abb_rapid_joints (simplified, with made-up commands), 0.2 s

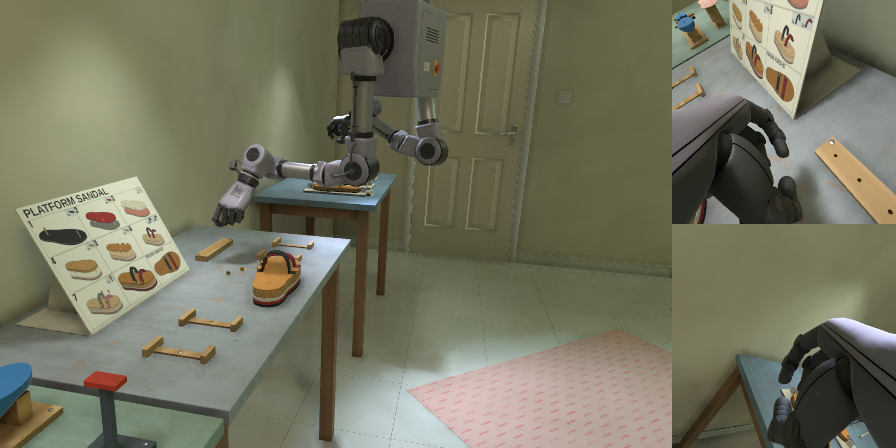R joints -22 -8 139 -26 -58 18, 379 -319 314, 38 -16 -91, 83 -37 41, 5, tips 16 32 108, 22 61 109, 5 44 74, -11 40 66, -27 38 59. L joints -6 -4 96 -34 -79 99, 407 335 110, 25 -13 -96, 2 -99 14, 10, tips 16 -29 109, 22 -64 110, 5 -44 74, -11 -40 66, -27 -37 60. Torso joints 626. Base. Camera -552 1533 526, 43 -87 -26, -89 -45 3
T_ROB_R: MoveAbsJ [-22.2,-8.0,139.1,-25.6,-57.8,18.4], v10, fine, tool0;
T_ROB_R: g_MoveTo 5.3;
T_ROB_R: Set_thumb [15.6,31.9,108.0];
T_ROB_R: Set_index [22.1,60.8,109.3];
T_ROB_R: Set_middle [5.0,43.5,74.3];
T_ROB_R: Set_ring [-11.3,40.1,66.1];
T_ROB_R: Set_little [-27.1,37.6,59.0];
T_ROB_L: MoveAbsJ [-5.6,-3.6,96.2,-33.6,-79.4,99.4], v10, fine, tool0;
T_ROB_L: g_MoveTo 9.7;
T_ROB_L: Set_thumb [15.8,-29.0,108.6];
T_ROB_L: Set_index [22.4,-63.7,109.7];
T_ROB_L: Set_middle [5.0,-43.6,74.4];
T_ROB_L: Set_ring [-11.3,-40.0,66.2];
T_ROB_L: Set_little [-27.0,-37.4,60.1];
Set_torso [625.9];
Set_base [0.0,0.0,0.0];

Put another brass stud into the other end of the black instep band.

T_ROB_R: g_MoveTo 5.5;
T_ROB_R: Set_thumb [15.5,32.4,108.1];
T_ROB_R: Set_index [22.0,60.4,109.0];
T_ROB_R: Set_middle [5.0,43.5,73.7];
T_ROB_R: Set_ring [-11.3,40.1,65.4];
T_ROB_R: Set_little [-27.1,37.6,58.3];
T_ROB_L: MoveAbsJ [-4.1,-3.6,97.1,-34.8,-85.8,96.4], v80, fine, tool0;
T_ROB_L: Set_thumb [15.7,-28.7,108.8];
T_ROB_L: Set_index [22.3,-63.8,109.2];
T_ROB_L: Set_middle [5.0,-43.6,74.1];
T_ROB_L: Set_ring [-11.3,-40.0,66.5];
T_ROB_L: Set_little [-27.0,-37.4,60.2];
